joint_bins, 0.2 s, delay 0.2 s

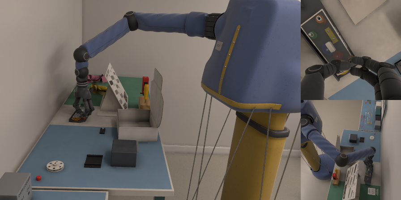R joints 90 52 -117 90 -63 1 0, 760 -448 35, -3 3 -100, -62 78 4, 0, tips 0 -12 158, 15 10 160, -15 8 159. Torso joints 865. Camera 839 1090 666, -29 -90 -32, -96 28 8

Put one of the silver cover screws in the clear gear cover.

128 128 128 128 128 128 128 0 128 128 128 128 128 128 128 128 128 128
